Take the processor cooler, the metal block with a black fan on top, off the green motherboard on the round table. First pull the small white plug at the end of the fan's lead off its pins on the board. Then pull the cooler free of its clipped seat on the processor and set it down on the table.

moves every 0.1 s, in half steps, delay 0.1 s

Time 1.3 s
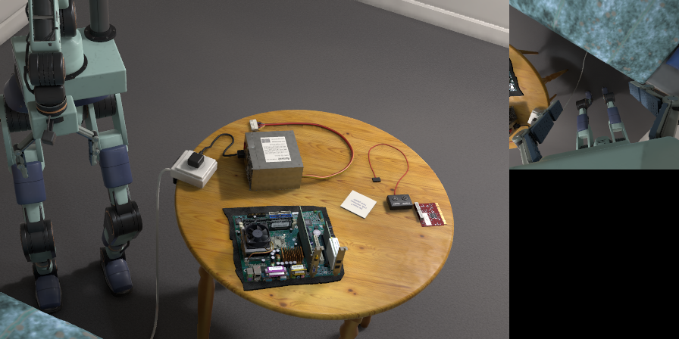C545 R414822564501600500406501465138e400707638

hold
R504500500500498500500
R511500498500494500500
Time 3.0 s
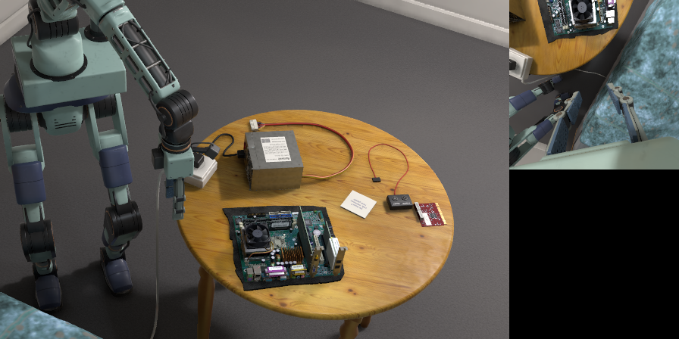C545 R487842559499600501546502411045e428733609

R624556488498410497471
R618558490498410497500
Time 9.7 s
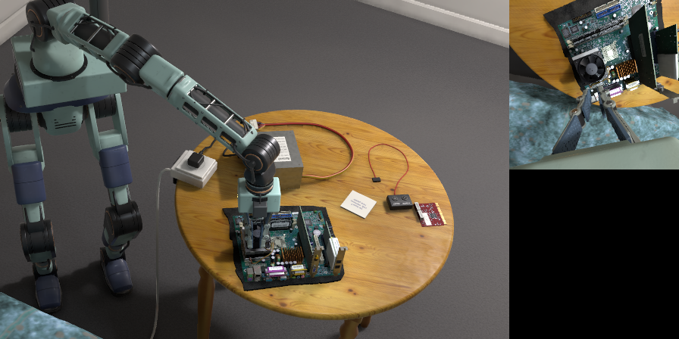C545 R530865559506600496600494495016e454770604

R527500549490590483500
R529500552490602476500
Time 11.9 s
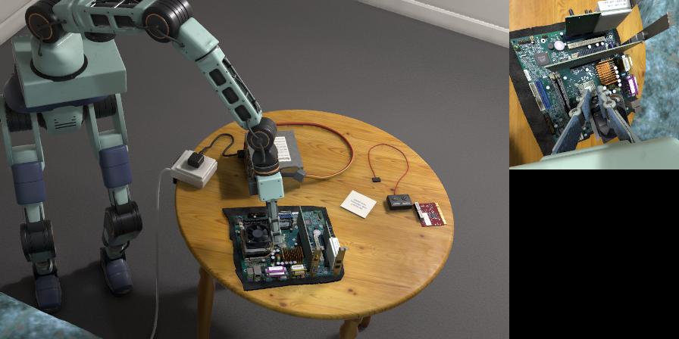C545 R542882574520593469509466406016e469761628

R496504498
R498506501
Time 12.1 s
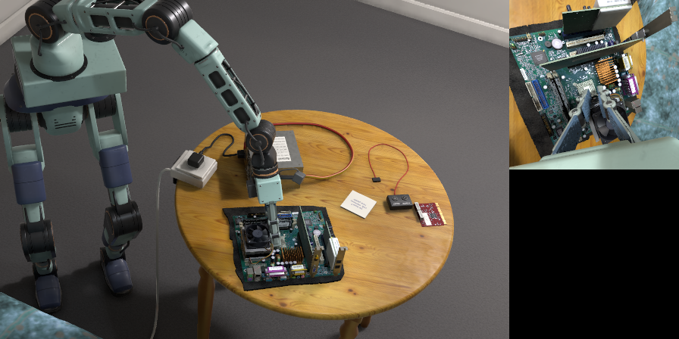C545 R542882574520593469509466406016e469761628

R500508500
R500508500
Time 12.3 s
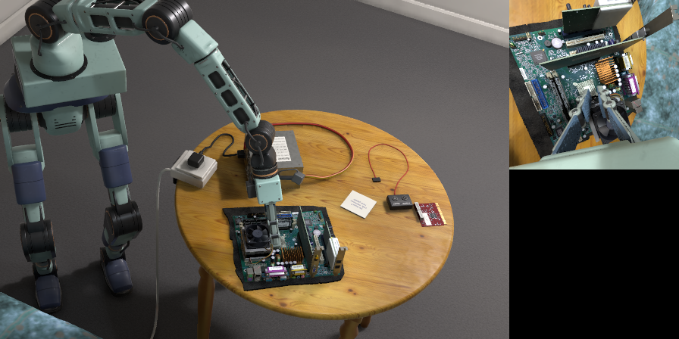C545 R542883574520593468509466406016e469761628

hold
R500506500500500500484
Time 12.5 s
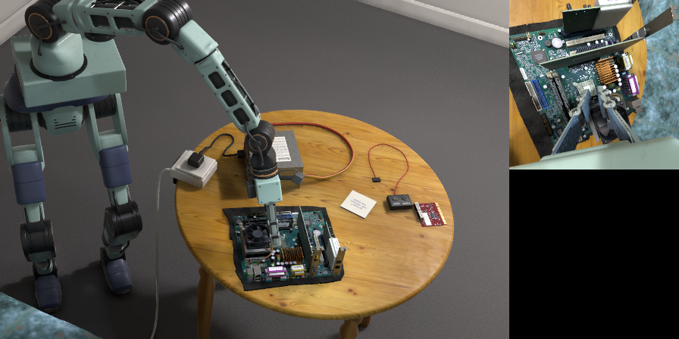C545 R542883574520593468509466406016e469762628

hold
hold
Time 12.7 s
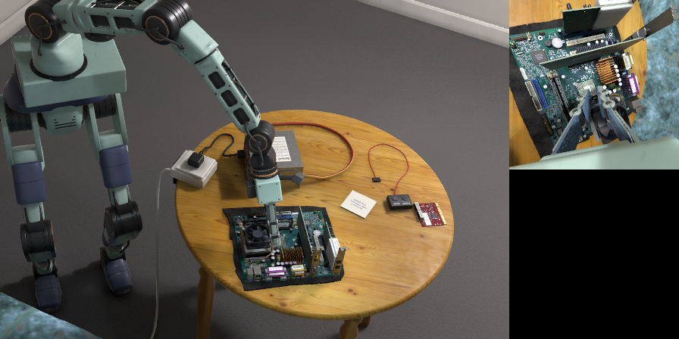C545 R542883574521593468509466406012e469762628

hold
hold
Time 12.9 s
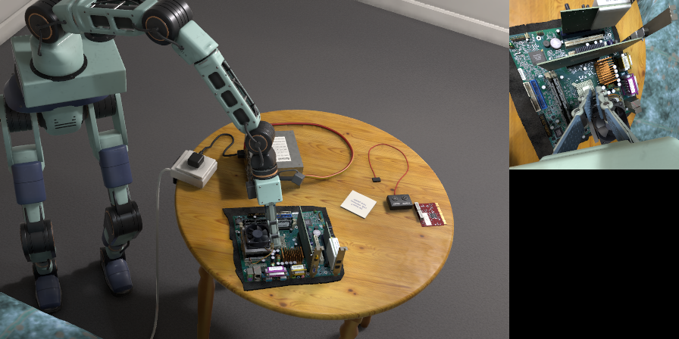C545 R542883574521593468509466406009e469762628

hold
hold
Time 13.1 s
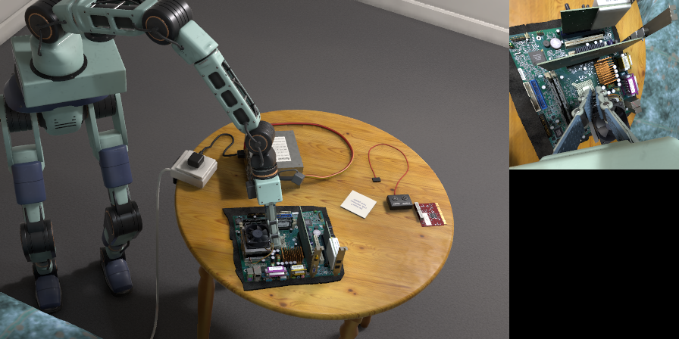C545 R542883574521593468509466406008e469762628

hold
R499506503502500499500
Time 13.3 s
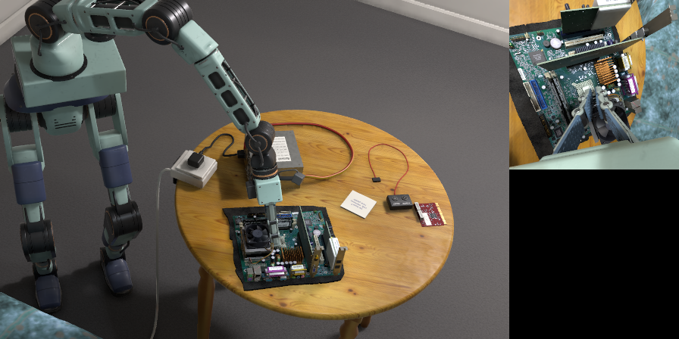C545 R542883574521593468509466406008e469762628

R499506503502500496500
R499504503502500492500
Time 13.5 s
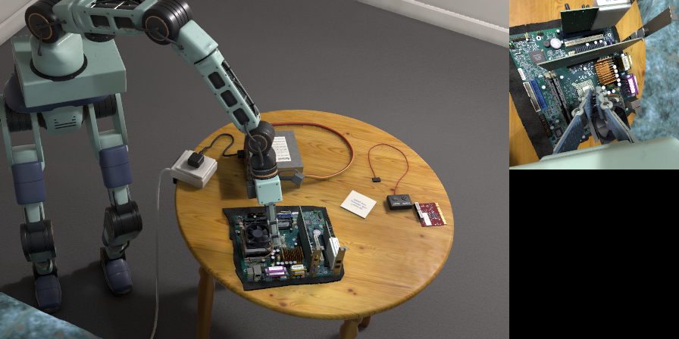C545 R542883574521592468509466406008e469761628

R499502503503500489500
R500502500503500486500
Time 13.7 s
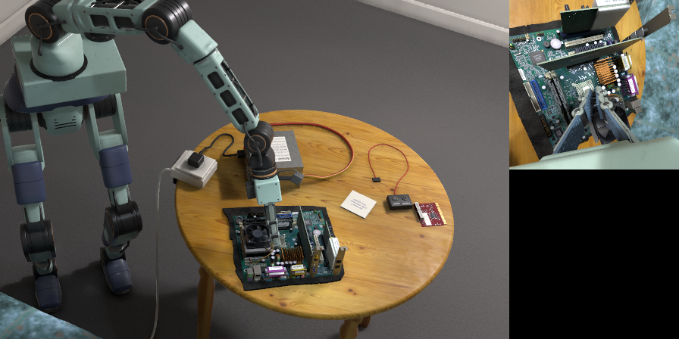C545 R542883574522592468508466406008e468761628

R500502500503500486500
hold
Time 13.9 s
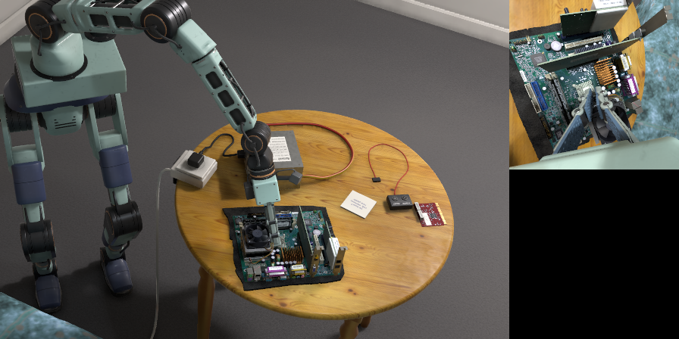C545 R542882574526591469507466406009e468760628

hold
R498502501500498500510
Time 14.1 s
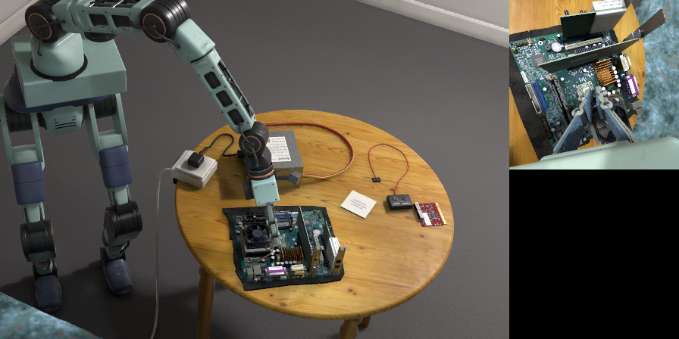C545 R542882574526591469506466406008e468760627

R500500500499498503506
hold
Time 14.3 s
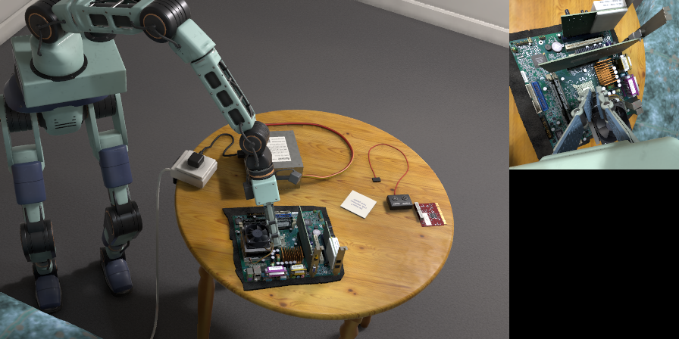C545 R542882574525592469507466406014e468760627

hold
R500502500503500501500
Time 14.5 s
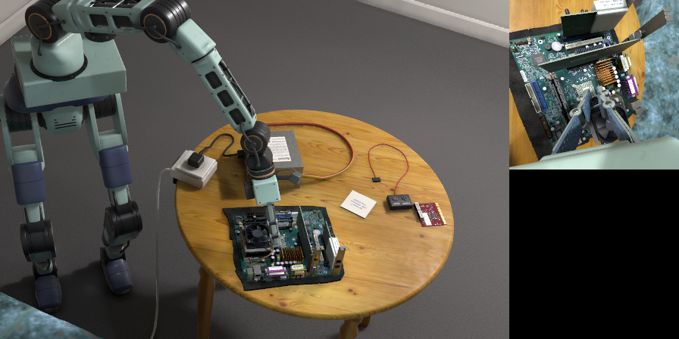C545 R542882574525592469508466406015e468760627

R500506500504500502500
R501508497505500501500
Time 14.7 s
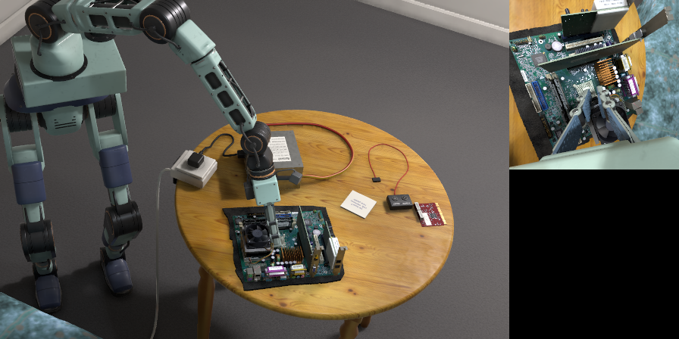C545 R542883574524592470508467406015e468761626

R501508497505500501500
hold
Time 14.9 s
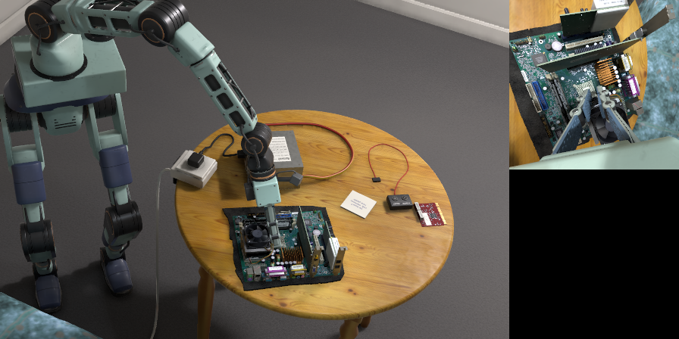C545 R542883574524593472508470405015e467761624

hold
hold
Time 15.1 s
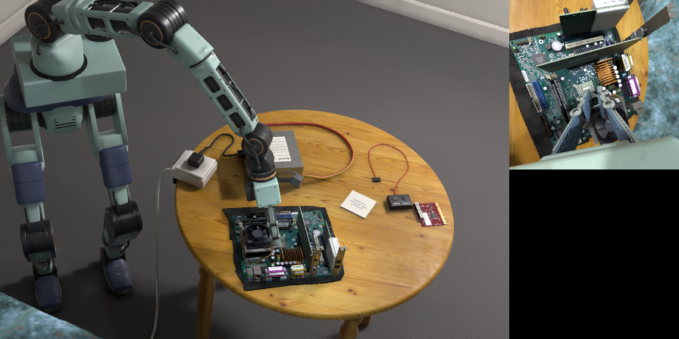C545 R542883574524593473508470405015e467762624

R499506498500498500485
hold
R499506498498500501500
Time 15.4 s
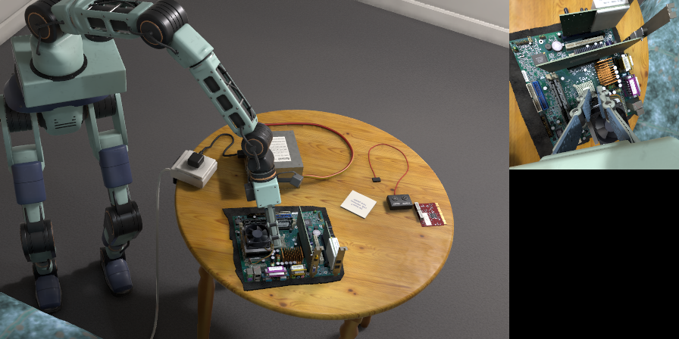C545 R543883573524593473509470405012e466762623

hold
hold
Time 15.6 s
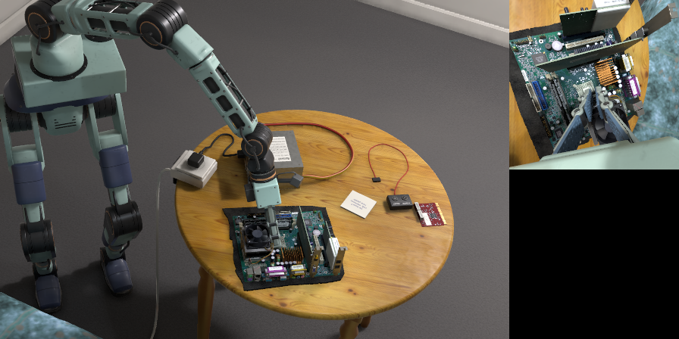C545 R543883573524593472509470405009e467762624

hold
hold
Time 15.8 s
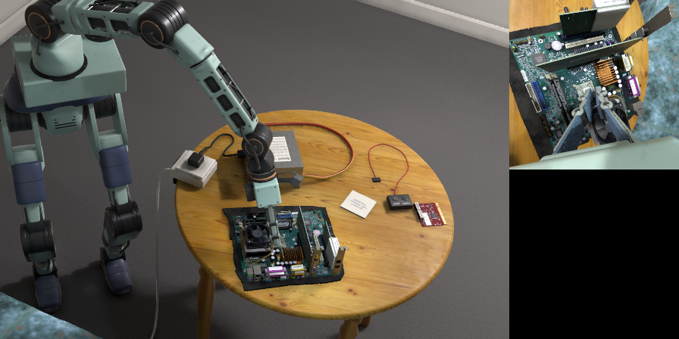C545 R543883573524593472509470405008e467762624

hold
R498504501495502499500
R498502504490502499500
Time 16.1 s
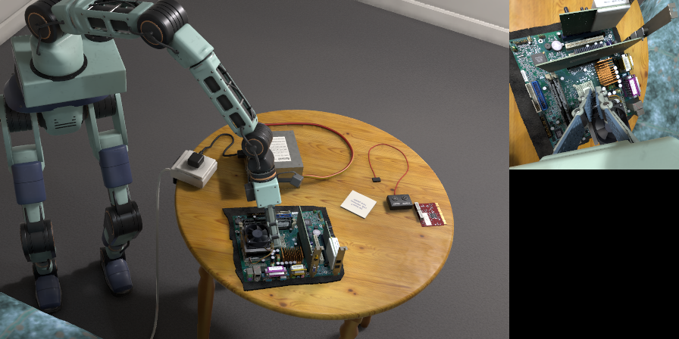C545 R542883573524593471508468405008e467761625

R498500504488502500500
R498498504488502500500
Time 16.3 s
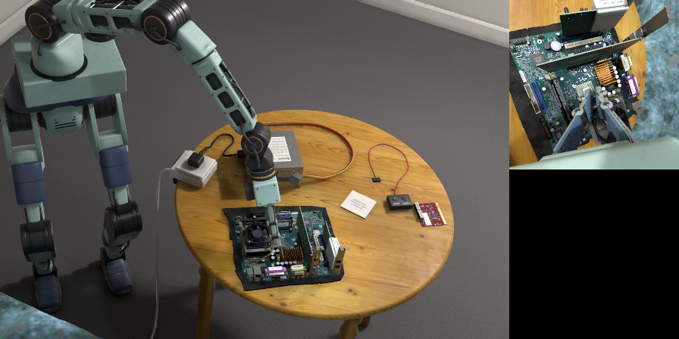C545 R542883574524591467507464407008e469760629

R498496504488502500500
R499494503489502497500
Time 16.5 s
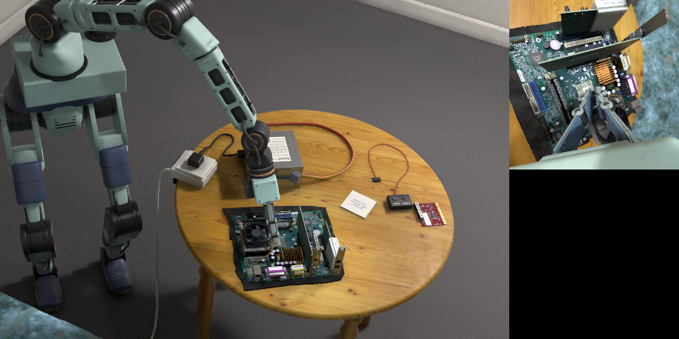C545 R542883574524590464507461408008e470760631

R499494503489502497500
R499492503490502499500
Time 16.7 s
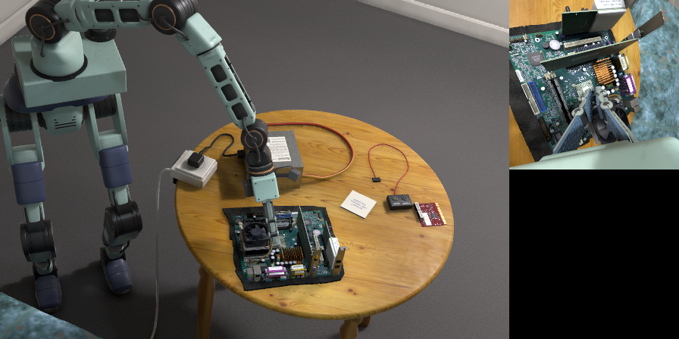C545 R542882574525588459505457410008e473760638

R497492502493502497500
R496492500499502494500
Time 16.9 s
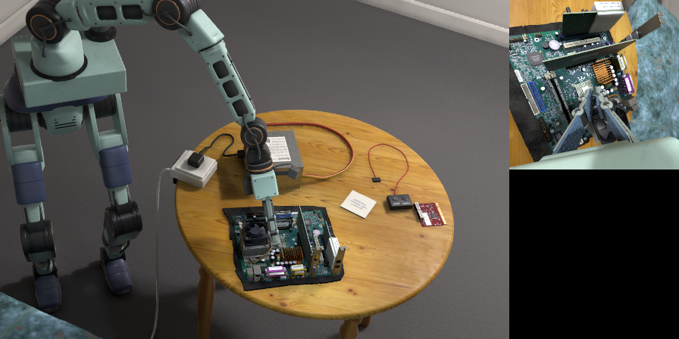C545 R542882574526586457504454411008e474759641

R495492499500500493500
R495492499501500495500
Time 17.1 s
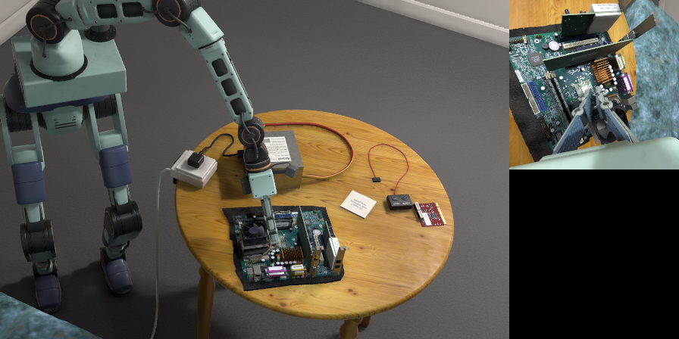C545 R541881574528586457503455411008e473758641

R495494499
hold
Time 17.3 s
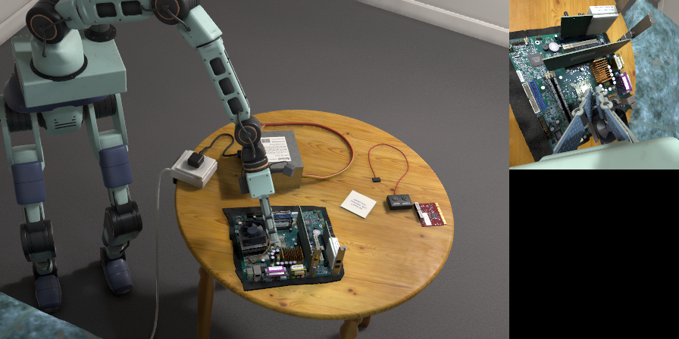C545 R540880574529586457502455411008e472757641

R497504499508498502500
R498504497518496503500
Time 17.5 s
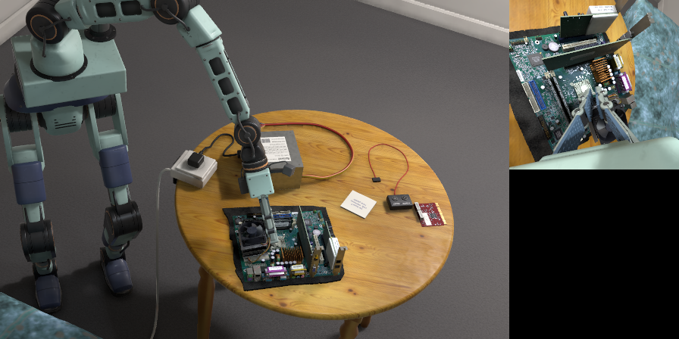C545 R540880574529586458502455411008e473757641

R500502493523494503500
R503500493522494501500
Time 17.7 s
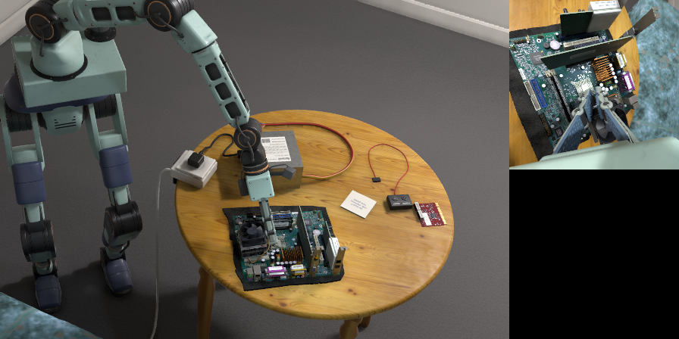C545 R540881574528590467505465407008e467757628

R502498496513496499500
R501498497504498500500
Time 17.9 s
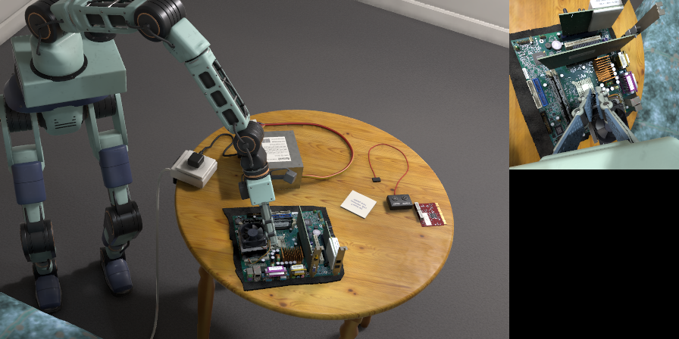C545 R540881573528592473506470405008e464757622

hold
R500500500
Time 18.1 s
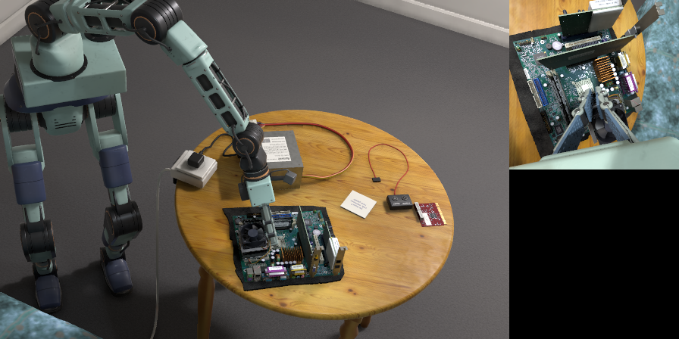C545 R540881573528592473507470405008e463757622

R500500500500500500510
R500500500500500500508
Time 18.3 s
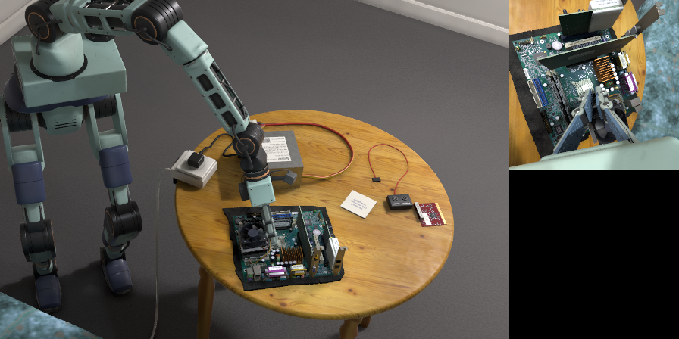C545 R540881573528592473507470405009e464757622

hold
hold
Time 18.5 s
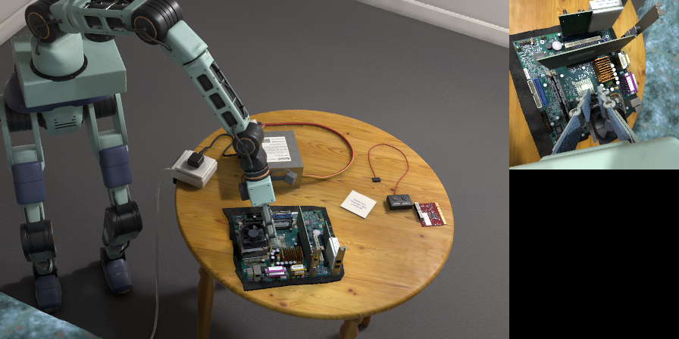C545 R540881573528592473507470405017e464757622

R500498500
R504492502500500504500
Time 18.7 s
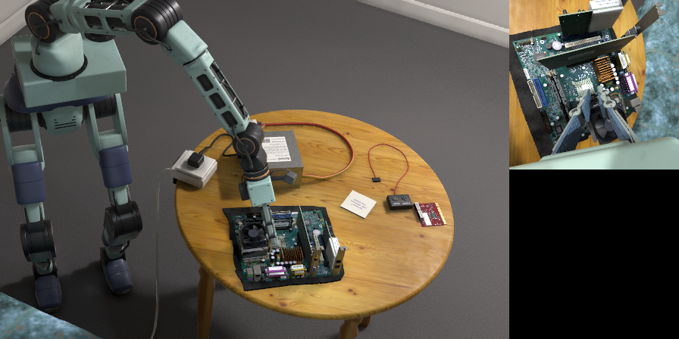C545 R540881573528592473507470405017e463757622

R506482506498500508500
R506468510497500511500
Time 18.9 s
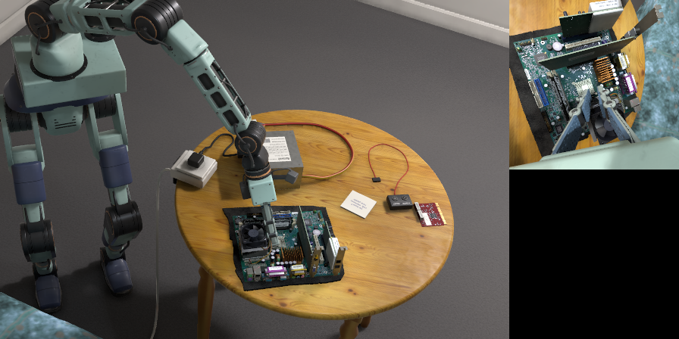C545 R541880573526593473507470405017e464757622

R506454513499500510500
R504446514500506504500
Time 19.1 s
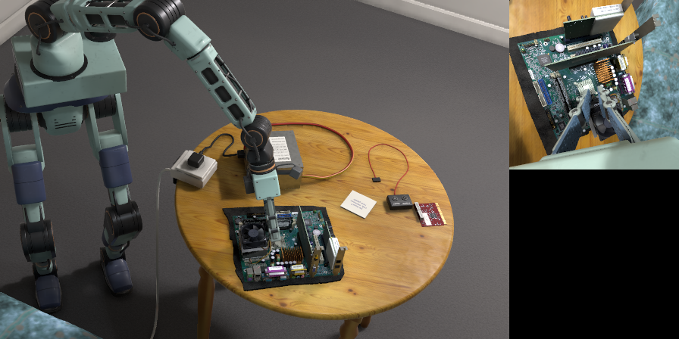C545 R542876575523593472509470405017e464756624

R498450513503516498500
R495462508509532492500
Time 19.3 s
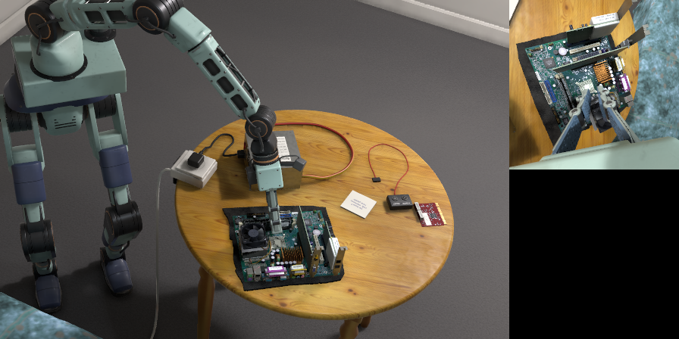C545 R542868577521594472504471404017e463751627

R491476501516548488540
R486490492522562487540
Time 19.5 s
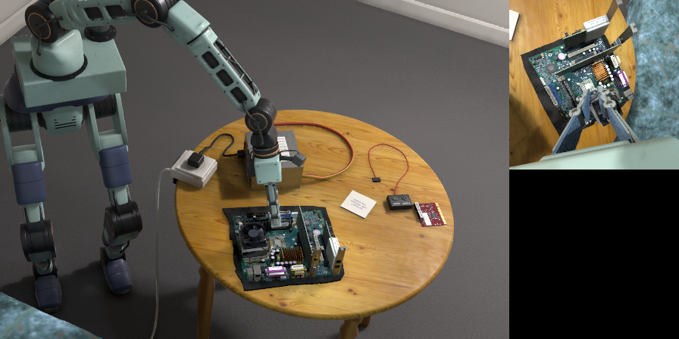C545 R541866577521594473491475404017e463750628

R478498487527574486540
R472500484532582488540
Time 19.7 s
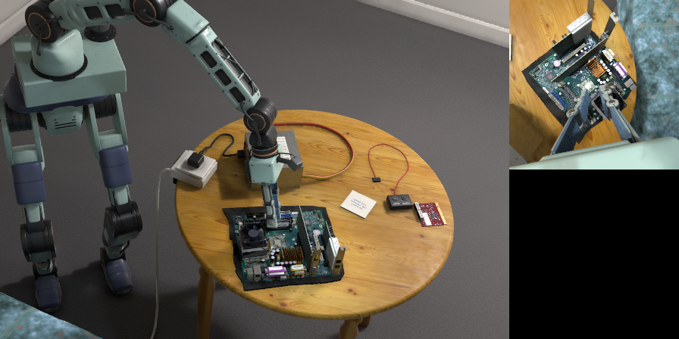C545 R539865576519596478459487410037e462749627

R466500483535586493540
R465500481535586495533
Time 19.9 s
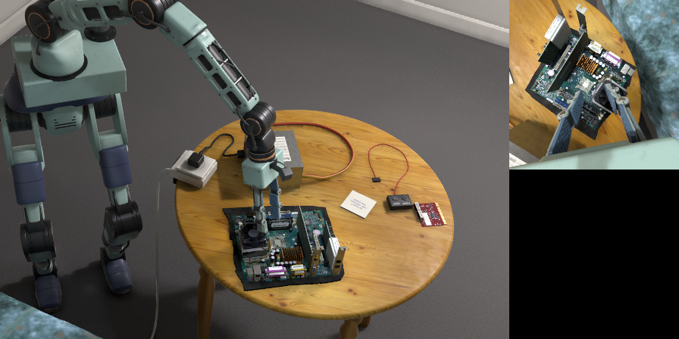C545 R535865574516598485432500427065e461751624

R468502482532582499500
R472500484527570502500
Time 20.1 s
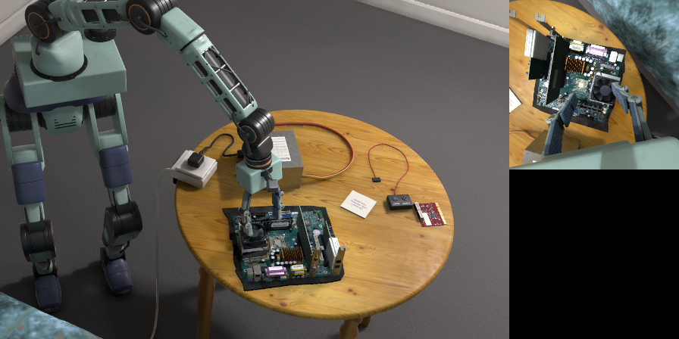C545 R532865572513599493413508452083e461753622

R473502486521556504500
R481500492515540502500
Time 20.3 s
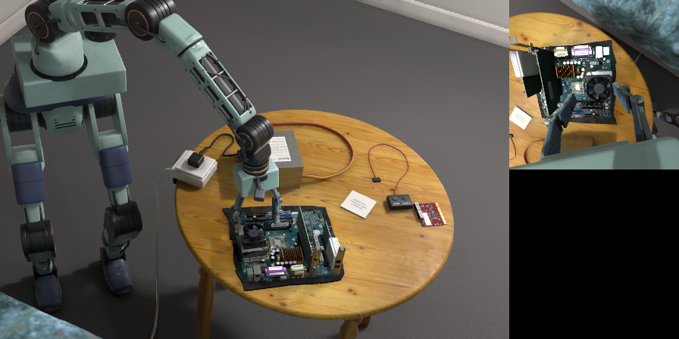C545 R529865571511599497406510468083e460754620

R490500495508524502500
R495502496504510502500
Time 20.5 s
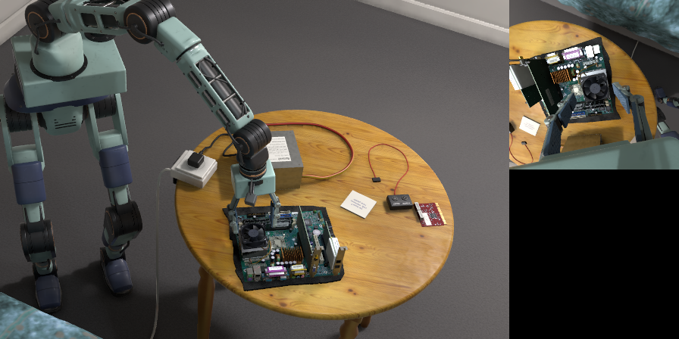C545 R528865570510599501402510481083e460755619

hold
hold
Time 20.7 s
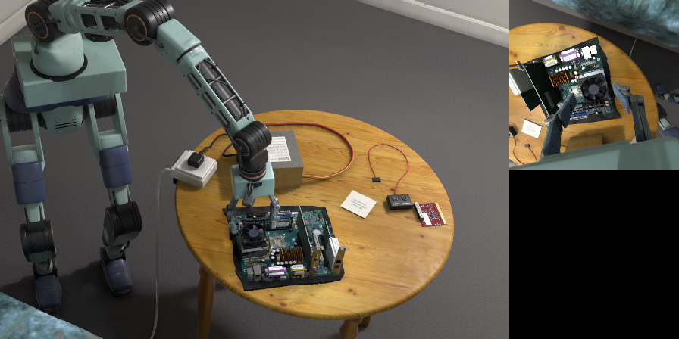C545 R528865570509600502402510484083e460756618

hold
R501504502
R501512502
